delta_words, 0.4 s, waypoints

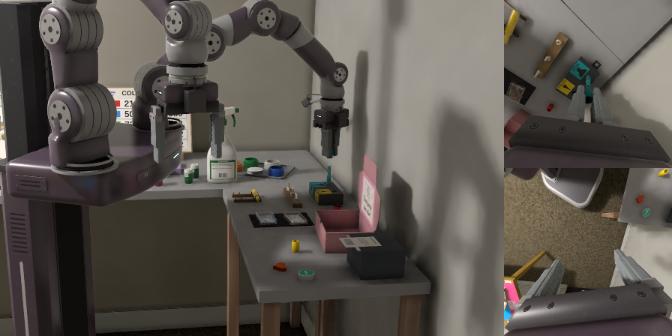R -107 281 1103, -1 100 0, 90 0 43, 94. L 228 453 1814, 0 100 0, 78 0 62, 16. Base. Camera 1288, 0 27 96, 100 -1 0

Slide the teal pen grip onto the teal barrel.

R right 0 tipaway 0 L right 1 down 15 close 16 B500500500
